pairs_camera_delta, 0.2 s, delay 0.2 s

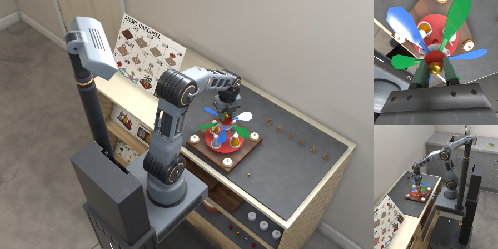R 161 -40 1645, 2 65 76, 94 -27 21, 33. Base. Camera 1421, -2 -65 -76

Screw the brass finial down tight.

position x=+0 y=+1 z=+0 rotation rx=-1.6 ry=-36.9 rz=-42.3
